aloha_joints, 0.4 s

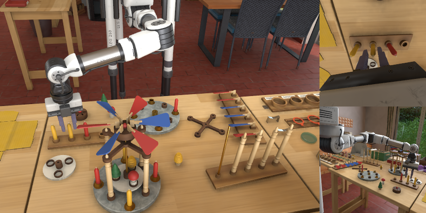R joints -22 98 100 90 82 80 91, 759 -210 76, 0 0 -100, -39 92 0, 28. Torso joints 654. Base. Camera 1466 88 703, -80 2 -59, -1 100 5
[-0.383, 1.708, 1.746, 1.566, 1.432, 1.399, 1.587, 0.25, 0.654, 0.000, 0.000, 0.000]

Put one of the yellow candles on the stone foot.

[-0.383, 1.700, 1.755, 1.567, 1.440, 1.390, 1.585, 0.08, 0.654, 0.000, 0.000, 0.000]
